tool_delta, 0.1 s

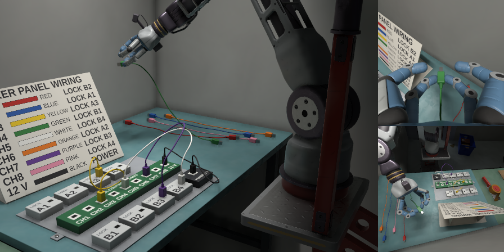R -225 241 1473, -79 61 3, -5 -11 99, 46, tips 18 -30 130, 18 32 130, -18 13 145, -18 -14 145. Base. Camera 533, 0 31 95, 100 -1 0

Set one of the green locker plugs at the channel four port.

R533450489508490491500t500501500i500500500m500487494r500513494 B500500500
